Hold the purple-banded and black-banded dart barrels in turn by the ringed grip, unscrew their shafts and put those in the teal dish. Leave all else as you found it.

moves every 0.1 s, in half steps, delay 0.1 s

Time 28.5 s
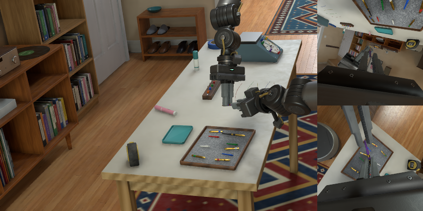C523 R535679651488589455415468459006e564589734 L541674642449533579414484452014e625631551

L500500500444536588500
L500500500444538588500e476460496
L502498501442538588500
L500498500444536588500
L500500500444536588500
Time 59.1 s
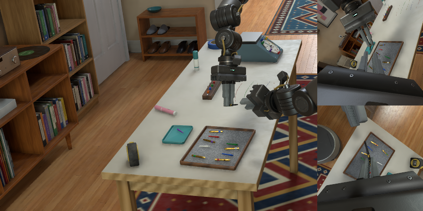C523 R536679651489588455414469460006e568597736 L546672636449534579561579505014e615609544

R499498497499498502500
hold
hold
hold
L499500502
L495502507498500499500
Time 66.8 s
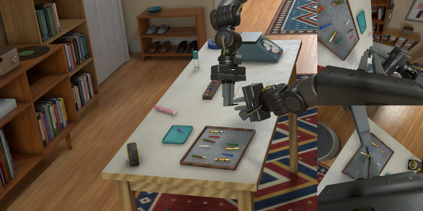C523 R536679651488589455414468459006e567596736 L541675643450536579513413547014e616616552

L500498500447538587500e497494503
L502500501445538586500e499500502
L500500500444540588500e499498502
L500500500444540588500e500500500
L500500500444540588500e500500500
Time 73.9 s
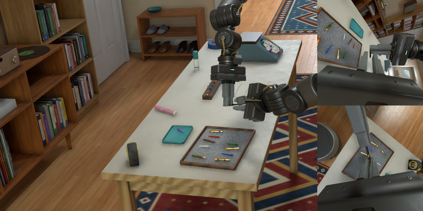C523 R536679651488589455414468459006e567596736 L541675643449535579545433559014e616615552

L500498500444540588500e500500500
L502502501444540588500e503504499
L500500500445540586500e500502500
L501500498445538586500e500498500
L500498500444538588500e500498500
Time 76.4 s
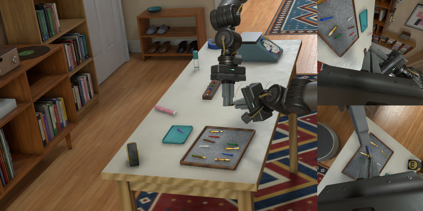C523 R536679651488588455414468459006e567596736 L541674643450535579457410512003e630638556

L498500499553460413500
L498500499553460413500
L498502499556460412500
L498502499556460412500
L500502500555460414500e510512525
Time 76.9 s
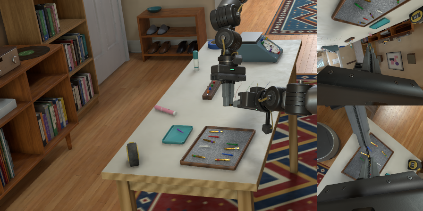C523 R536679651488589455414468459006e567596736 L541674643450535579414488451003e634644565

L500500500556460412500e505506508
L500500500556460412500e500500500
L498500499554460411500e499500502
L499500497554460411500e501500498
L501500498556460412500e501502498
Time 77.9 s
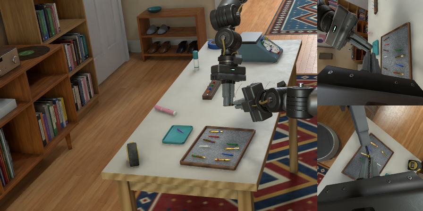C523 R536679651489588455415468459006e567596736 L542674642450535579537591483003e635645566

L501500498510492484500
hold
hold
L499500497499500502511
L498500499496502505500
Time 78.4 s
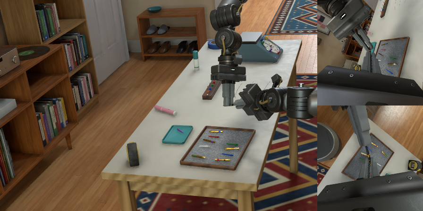C523 R536679651489588455415468459006e567596736 L542674642450535579550587494006e635645566

L498500499480514531500
L499498502463526559500
L502498501450534578500
L501498498445538586500e484480462
L501500498444540588500
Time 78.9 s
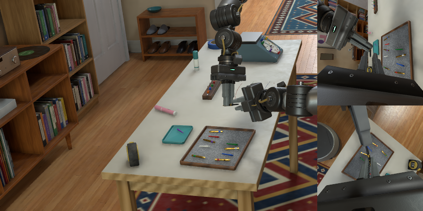C523 R536679651488589455414468459006e567596736 L541674642449535579494590456014e632642560

L501500498445538586500
L502500501445538586500
L500500500445538586500
L499498502445540586500e477466477
L500500500444540588500
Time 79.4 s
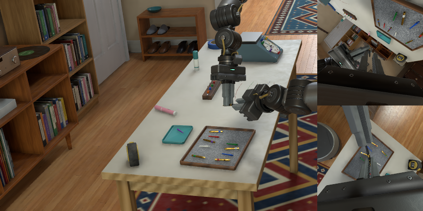C523 R536679651488589455414468459006e567596736 L541674643450535579423523440014e627635553

L501500498444540588500
L501500498444538588500
L502498501444538588500e479464488
L502500501445538586500
L500500500445538586500
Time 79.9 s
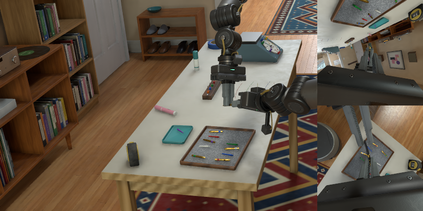C523 R536679651488589455414468459006e567596736 L541674642449535579423440477014e622626549

L500500500444540588500
L500500500444540588500e476460506
L500500500445538586500
L500500500445538586500
L502500501445538586500e488480510
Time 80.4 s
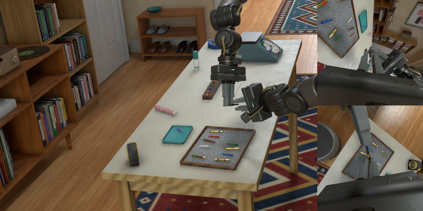C523 R536679651488589455414468459006e567596736 L541674643450535579503409542014e616616551

L500500500444538588500e497496503
L500498500444540588500e500502500
L500500500445540586500e503500499
L500500500444540588500e502500501
L502500501444540588500e500502500
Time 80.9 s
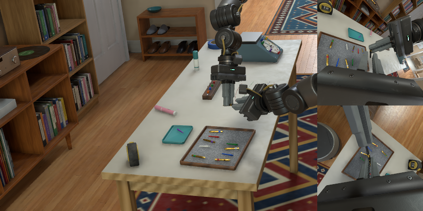C523 R536679651488589455414468459006e567596736 L541675643450535579576475560014e616615552

L500498500445538586500e500500500
L500500500444538588500e500498500
L502500501445540586500e497494503
L503500499448538583500e497494503
L500498500457532571486
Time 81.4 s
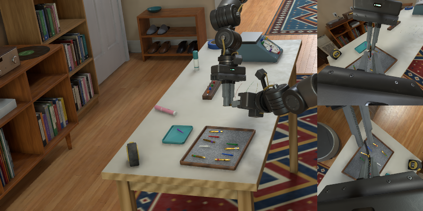C523 R536679651488589455414468459006e567596736 L541674643450535579579556525014e615614552

L500500500471520545500
L500500500491506514500
L500500500516488474500
L500500500539474440500
L501498498550466422500
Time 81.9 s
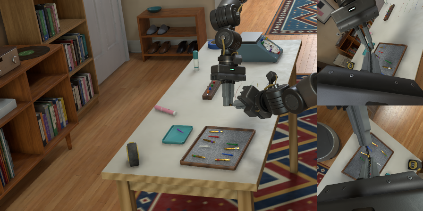C523 R536679651488588455414468459006e567596736 L541675643450535579576561521003e615615552

L501500498554462416500
L500498500556460412500
L500500500555460414500
L500498500555460414500
L498500499555460414500
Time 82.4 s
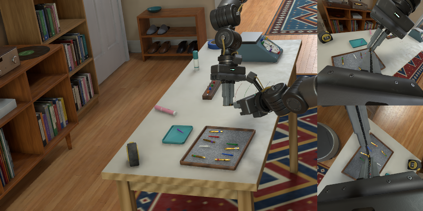C523 R536679651488588455414468459006e567596736 L542675643450536579579481559003e621625550

L498498499556460412500
L498500499555460414500
L498500499555458414500
L498500499555458414500
L498500499556458412500
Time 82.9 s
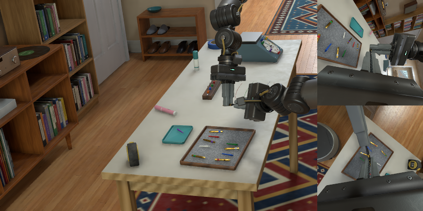C523 R536679651488588455414468459006e567596736 L542674643450535579500409541003e627634553

L498500499555460414500
L498500499556460412500
L498500499555460414500
L498500499556460412500
L498502499556460412500
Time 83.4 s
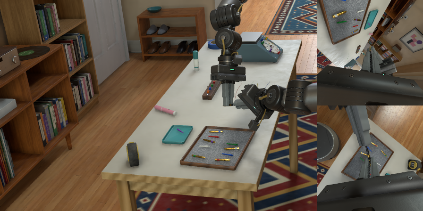C523 R536679651488589455414468459006e567596736 L542674643450535579431429488003e632641559

L498502499554460411500
L500500500553460413500
L500500500555460414500e511512521
L500500500555460414500e505506508
L498500499555460414500e500500500
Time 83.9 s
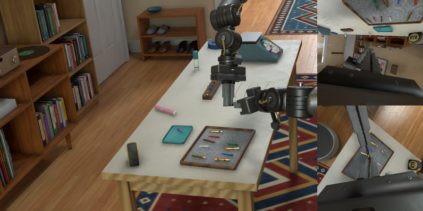C523 R536679651488589455414468459006e567596736 L542674643450535579420517442003e635645566

L498500499555460414500e498500499
L501500498556460412500e498502499
L501500498556462412500e501502503
L501498498556460412500e502502501
L501498496556460412500e503502499
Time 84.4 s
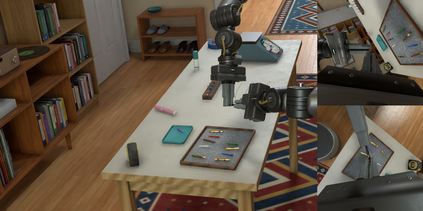C523 R536679651488589455415468459006e567596736 L542674642450535579488588454003e635645566

L501498496551462419500e503502497
L501500496545468429500e504504499
L501500496527480455500
L501498498510492484500
L501498498
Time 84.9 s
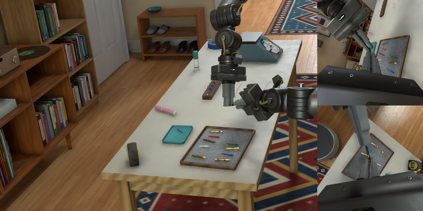C523 R536679651489588455415468459006e567596736 L542674642450535579550586493003e635645566

hold
L501498496500500500511
L499500497
L498500499496502505500
L500500500485510522500
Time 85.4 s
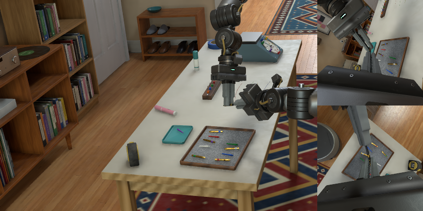C523 R536679651489589455414468459006e567596736 L542674642450535579550586493013e635645566

L499498502473520544500
L500498500459528566500
L501500498450534580500
L501500498446538584500e482478462
L500500500446538584500
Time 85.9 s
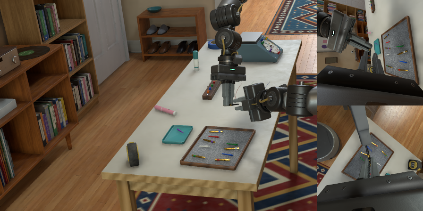C523 R536679651488589455414468459006e567596736 L541674642449535579486587452014e632642560

L502500501445538586500
L502500501445540586500
L500500500446538584500
L500500500445538586500
L501500498445538586500e479466477
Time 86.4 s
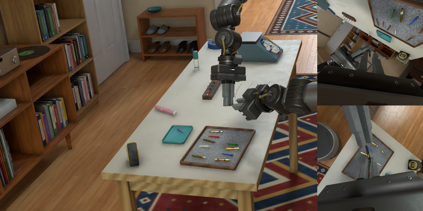C523 R536679651488589455414468459006e567596736 L541674642449535579424525440014e627635553

L501498498445538586500
L500498500448538585500
L500500500448538585500
L500500500445538586500
L502500501445538586500
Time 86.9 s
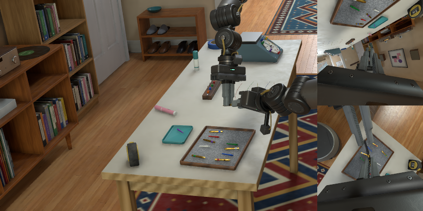C523 R536679651488589455414468459006e567596736 L541674642449535579430429487014e622626549

L502500501445538586500e474458501
L500500500445538586500
L498498499445538586500
L500500500445538586500
L502500501446538584500e488482510
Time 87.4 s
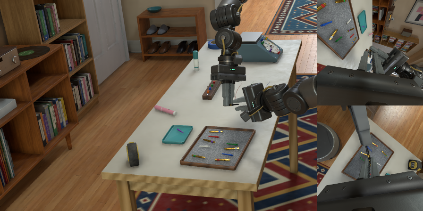C523 R536679651488589455414468459006e567596736 L541674642449535579507411545014e616616551

L500500500446538584500e497492503
L500500500445538586500e503502499
L500500500445538586500e502502501
L502500501445540586500e500498500
L502498501448538583500e497498501
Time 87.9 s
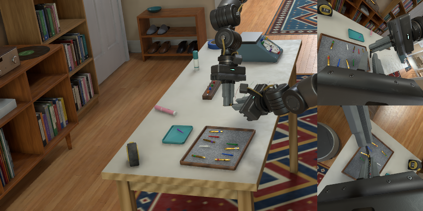C523 R536679651488589455414468459006e567596736 L541674642449536579577477560014e616615551

L500500500455532571500e501502498
L500500500464526557486
L500500500479516533500
L500498500494504511500
L500498500511492483500
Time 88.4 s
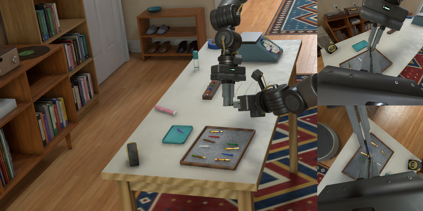C523 R536679651488588455414468459006e567596736 L541674642450535579586526543003e615614552

L500500500528480457500
L500500500543470435500
L501498498550464420500
L499498497554462416500
L498500499554460416500
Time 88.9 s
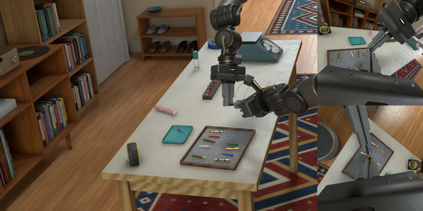C523 R536679651488588455414468459006e567596736 L542674643450535579566456561003e619622549

L498500499554460416500
L498500499555460414500
L499500497554460416500
L499500497555460414500
L498500499555460414500
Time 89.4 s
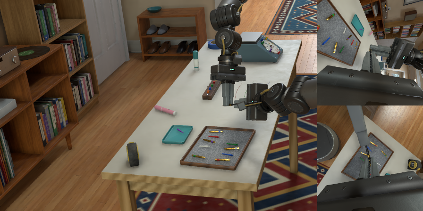C523 R536679651488588455414468459006e567596736 L542674643450535579487407533003e625632551

L498500499553460413500
L498500499553460413500
L498500499555460414500
L498502499555460414500
L498500499555460414500
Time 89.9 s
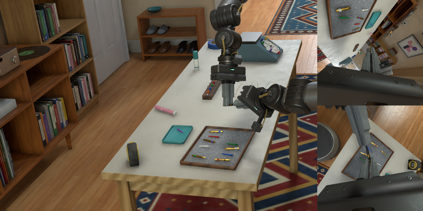C523 R536679651488589455414468459006e567596736 L542674643450535579420446473003e630640557

L500500500552460415500
L500500500555460414500
L500502500555460414500
L498500499555462414500
L498500499555462414500e505504515
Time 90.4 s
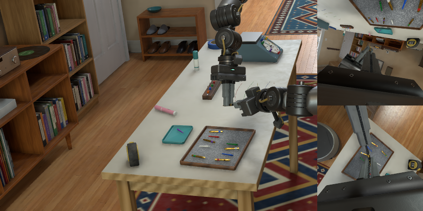C523 R536679651488589455414468459006e567596736 L542674642450535579430537439003e634645566

L500500500555460414500e500500500
L501500498553460413500e503500499
L501500496555460414500e504502501
L501498498554462416500e502502501
L501498498554462417500e501502496
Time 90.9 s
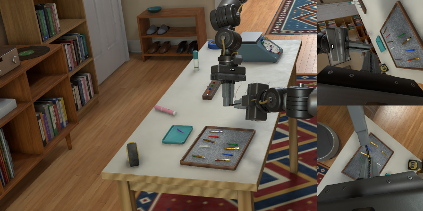C523 R536679651488589455414468459006e567596736 L542674642449535579498591458003e635645566

L501498498546468427500
L501498496535476445500e502502501
L503500499520486469500
hold
hold
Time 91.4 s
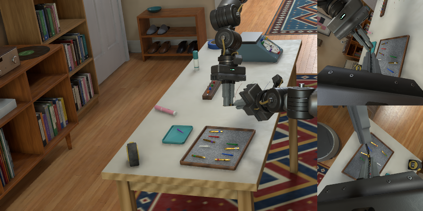C523 R536679651488589455414468459006e567596736 L542674642449535579549587493003e635646566

L500498500500500500500
hold
hold
R502502501499506497500 L504496495
R501504503500512494500 L509494488
R502506505502520488500 L510494484
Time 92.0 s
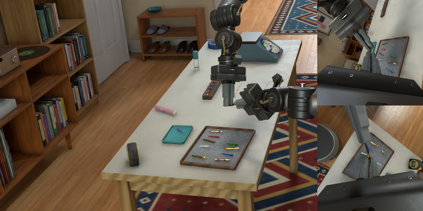C523 R536680652489589456411471464006e567596736 L543673640449535579549587493003e636646565

R504508508503528486500 L509496486
R505510508504532484500 L505498491
R505512508502532484500
R503512510502534484500 L500498500
R505512510504534484500
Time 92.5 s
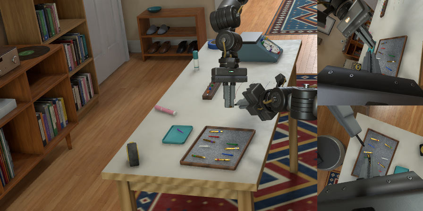C523 R537683654490592461401486493006e567597735 L544673639449535579549587493003e637647564

R505510508504534484500
R504510508504534484500
R504510508504534484500
R504510508504534484500
R505512510505534487500
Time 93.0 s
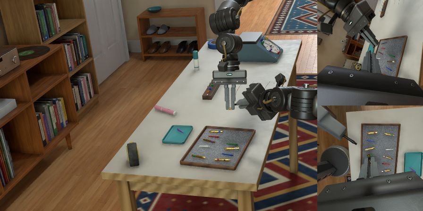C523 R538686656492594467403500524006e566599733 L544673639449535579549587493003e637647563

R505512510505534487500
R505510510505536487500
R505510508504536489500
R505510508504534489500
R504510508504534489500
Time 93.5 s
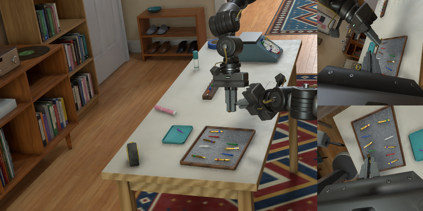C523 R539688659493596473415508552006e565601731 L544673639449535579549587493003e637647564

R504510508504536489500
R504512508504536489500
R505512510506536489500e495500492
R505510510505536491500
R504508508505536491500
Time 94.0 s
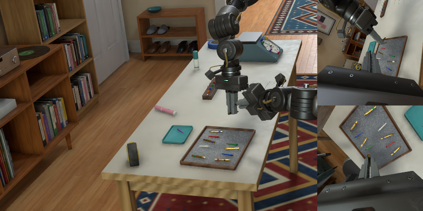C523 R540692662495598480441513580006e564602729 L544673639449535579549587493003e637648564

R505510508505536491500
R505512510505536491500
R503510510505536491500
R505510510505536493500
R505510508507536494500
